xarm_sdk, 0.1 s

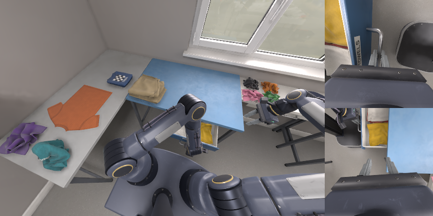R 479 -361 991, -3 34 -94, 100 10 0, 43. L 313 -107 688, 31 0 -95, -95 0 -31, 10. Base. Camera 40 20 1555, 53 18 -83, 32 -95 0
right.set_servo_cartesian([479.3, -361.1, 990.6, -179.9, -20.2, 95.5])
right.set_gripper_position(335)
left.set_servo_cartesian([313.0, -107.0, 688.3, -161.8, -0.3, -89.9])
left.set_gripper_position(77)
base.move(0.0, 0.0, 0.0)

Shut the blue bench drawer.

right.set_servo_cartesian([479.3, -361.0, 990.6, -179.9, -20.2, 95.5])
left.set_servo_cartesian([329.1, -105.6, 687.4, -157.7, 0.1, -89.5])
left.set_gripper_position(3)
base.move(-0.1, 0.0, 0.0)
